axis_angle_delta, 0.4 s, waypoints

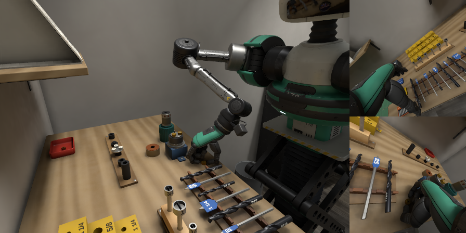R 387 -93 855, 0 0 -100, 85 -52 0, 13, tips 18 27 106, 18 66 107, 6 44 74, -10 40 66, -21 39 59. L 391 325 1103, 0 0 -100, -100 0 0, 96, tips 15 12 123, 21 -106 124, 4 -106 125, -13 -107 122, -28 -104 102. Base. Camera 711 364 1247, -41 -84 -37, -89 45 -2

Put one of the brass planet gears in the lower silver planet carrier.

right position: 0.0 -0.1 0.0; rotation: 0.00 1.00 -0.01 0.2; gripper: 0.6; thumb: 0.0 0.5 0.0; index: 0.0 -0.4 0.1; middle: 0.0 0.0 0.0; ring: 0.0 0.0 0.0; little: 0.0 0.1 -0.1
left position: 0.1 0.0 0.0
base: 0.0 0.0 0.0
